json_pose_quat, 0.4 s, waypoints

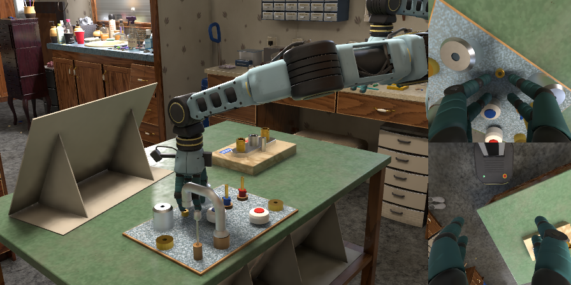R 343 61 1085, 0 0 -100, 0 100 0, 112, tips 19 -66 131, 19 66 131, -19 66 131, -19 -66 131. L 287 652 885, 0 0 -100, 82 -57 0, 27, tips 19 21 131, 19 -21 131, -19 -21 131, -19 21 131. Base. Camera -618 1008 1356, 86 -40 -32, -43 -90 -3
{"right": {"position": [0.343, 0.061, 1.085], "rotation": [0.001, 0.000, -1.000, 0.001], "gripper": 0.112, "thumb": [0.019, -0.066, 0.131], "index": [0.019, 0.066, 0.131], "middle": [-0.019, 0.066, 0.131], "ring": [-0.019, -0.066, 0.131]}, "left": {"position": [0.287, 0.652, 0.885], "rotation": [0.001, -0.887, -0.461, -0.001], "gripper": 0.027, "thumb": [0.019, 0.021, 0.131], "index": [0.019, -0.021, 0.131], "middle": [-0.019, -0.021, 0.131], "ring": [-0.019, 0.021, 0.131]}, "base": [0.000, 0.000, 0.000]}

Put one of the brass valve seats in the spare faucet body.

{"right": {"position": [0.343, 0.060, 1.085]}, "left": {"position": [0.288, 0.651, 0.861], "rotation": [0.000, -0.887, -0.461, 0.001], "gripper": 0.026, "thumb": [0.019, 0.022, 0.131], "index": [0.019, -0.022, 0.131], "middle": [-0.019, -0.022, 0.131], "ring": [-0.019, 0.022, 0.131]}}
